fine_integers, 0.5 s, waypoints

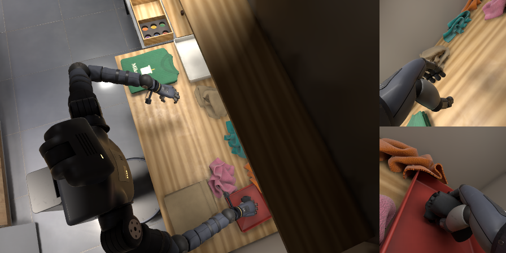R 657 -375 787, 34 -5 -94, 93 -13 34, 19, tips 15 30 125, 21 63 125, 4 64 125, -13 63 122, -27 65 109. L 442 339 924, 8 -4 -100, -90 42 -9, 50, tips 15 -14 124, 21 -79 125, 4 -79 125, -13 -79 122, -28 -81 110. Base. Camera 258 -191 2136, 18 27 -95, 92 -38 7
65661,-37458,78655,21601,18759,3278,1889,1462,2996,12475,2096,6337,12545,409,6432,12516,-1291,6271,12206,-2742,6464,10925,44184,33868,92370,-16664,26115,-1204,4967,1533,-1428,12408,2125,-7904,12516,408,-7886,12524,-1280,-7910,12181,-2779,-8110,10963,0,0,0

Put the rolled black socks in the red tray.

65374,-37491,78669,21615,18771,3209,2360,1506,2670,12417,2099,6574,12550,409,6497,12523,-1293,6582,12159,-2742,6754,10926,44185,33876,92367,-16665,26115,-1207,4992,1547,-1403,12408,2122,-7923,12518,412,-7893,12521,-1276,-7842,12185,-2774,-8128,10960,0,1,0
